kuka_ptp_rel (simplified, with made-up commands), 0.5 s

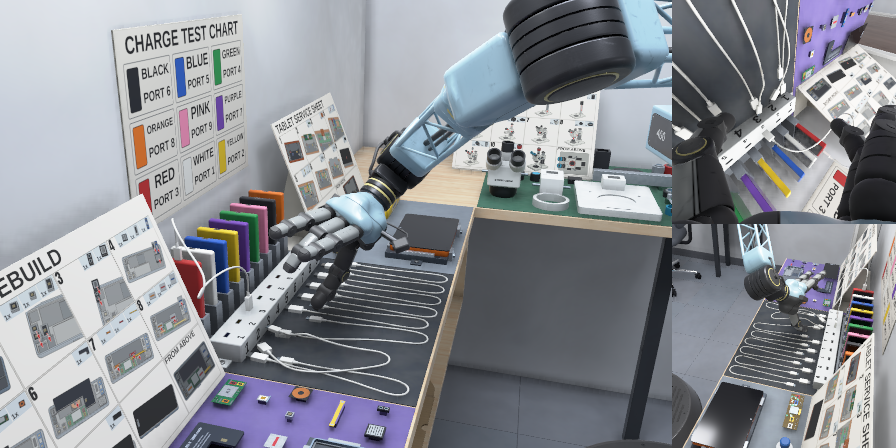R joints -43 83 -60 117 -38 -90 30, 756 96 103, 57 54 -62, 19 65 74, 133, tips 0 -80 176, 30 121 160, 0 76 178, -30 124 157. Torso joints 595. Base. Camera 640 1054 574, 7 -93 -36, -100 -8 1

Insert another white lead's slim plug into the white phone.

GRIP(102.3)
SET_thumb({thumb_x 0.0, thumb_y 9.2, thumb_z 0.6})
SET_middle({middle_x 0.0, middle_y -16.6, middle_z 0.2})
